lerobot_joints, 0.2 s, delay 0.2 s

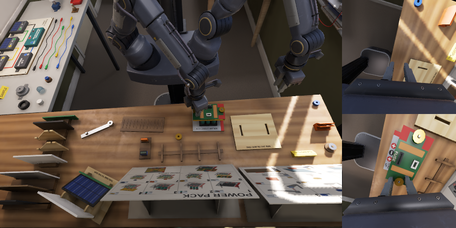R joints -51 54 -10 96 -8 45 117, 370 103 940, 0 0 -100, 91 41 0, 32. L joints 36 10 -5 114 -20 44 -108, 303 450 982, 0 0 -100, 99 17 0, 27. Torso joints 576. Base. Camera 787 77 1659, -49 -10 -87, 0 99 -11
{"right_j1.pos": -51.3, "right_j2.pos": 54.1, "right_j3.pos": -10.2, "right_j4.pos": 96.2, "right_j5.pos": -8.4, "right_j6.pos": 44.7, "right_j7.pos": 116.7, "right_grip.pos": 29, "left_j1.pos": 35.8, "left_j2.pos": 9.8, "left_j3.pos": -5.3, "left_j4.pos": 114.2, "left_j5.pos": -20.1, "left_j6.pos": 44.3, "left_j7.pos": -108.4, "left_grip.pos": 24, "t1.pos": 575.8, "forward.pos": 0.0, "left.pos": 0.0, "turn_left.pos": 0.0}

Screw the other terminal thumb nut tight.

{"right_j1.pos": -41.6, "right_j2.pos": 53.6, "right_j3.pos": 3.3, "right_j4.pos": 96.1, "right_j5.pos": -23.6, "right_j6.pos": 47.3, "right_j7.pos": 75.9, "right_grip.pos": 29, "left_j1.pos": 35.8, "left_j2.pos": 9.8, "left_j3.pos": -5.3, "left_j4.pos": 114.1, "left_j5.pos": -20.1, "left_j6.pos": 44.3, "left_j7.pos": -108.3, "left_grip.pos": 24, "t1.pos": 575.9, "forward.pos": 0.0, "left.pos": 0.0, "turn_left.pos": 0.0}
